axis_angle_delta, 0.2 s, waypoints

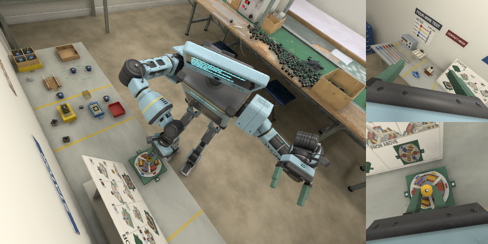R 532 -15 90, 45 -12 -89, -27 -96 0, 28. L 426 478 388, 93 17 -32, 25 -94 22, 110. Base. Camera 878 191 968, -57 -20 -79, -59 77 23

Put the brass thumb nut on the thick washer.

right position: 0.0 0.0 -0.1; gripper: 4.1
left position: 0.0 0.0 0.0
base: 0.0 0.0 0.0
